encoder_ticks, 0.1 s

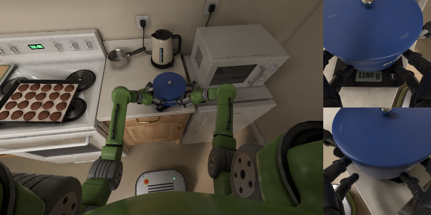R joints 21 -37 91 41 78 -97 43, 536 -171 70, 46 62 -64, 81 -59 0, 114, tips 19 -52 147, 18 79 140, -18 53 147, -18 -44 147. L joints -10 -18 55 71 65 -90 66, 546 -36 69, 36 -67 -65, -88 -48 0, 115, tips 18 52 148, 18 -79 140, -18 -53 147, -18 45 148. Torso joints 771. Camera 101 -8 692, 51 -5 -86, -10 -99 0
2284,1628,3080,2514,2939,940,2538,114,19,-52,147,18,79,140,-18,53,147,-18,-44,147,1936,1840,2670,2861,2785,1028,2795,115,18,52,148,18,-79,140,-18,-53,147,-18,45,148,771

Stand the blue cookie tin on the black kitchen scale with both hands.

2271,1663,3054,2488,2946,930,2515,100,19,-51,148,18,47,148,-18,45,148,-18,-44,147,1929,1868,2649,2830,2804,1025,2756,101,18,52,147,18,-48,147,-18,-44,147,-18,44,147,770
